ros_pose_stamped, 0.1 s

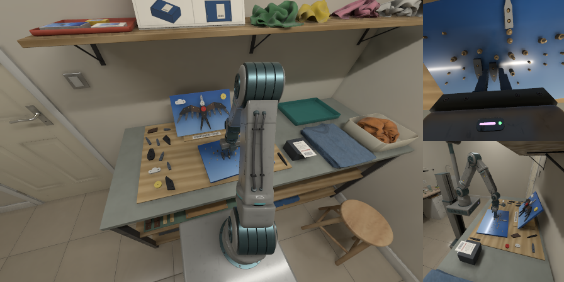R 476 -100 876, 0 0 -100, 0 -100 0, 23. Base. Head -14 47. Camera 1 130 1543, 66 -17 -73, -25 -97 0
pose: {position: {x: 0.4755, y: -0.0997, z: 0.8760}, orientation: {x: 1.000, y: -0.002, z: -0.001, w: 0.000}}
gripper: {position: 0.0227}
base: {forward: 0.0000, left: 0.0000, turn_left: 0.000}
head: {pan: -0.253, tilt: 0.821}

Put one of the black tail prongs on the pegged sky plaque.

pose: {position: {x: 0.4690, y: -0.1204, z: 0.9049}, orientation: {x: 1.000, y: -0.002, z: -0.002, w: 0.000}}
head: {pan: -0.252, tilt: 0.822}
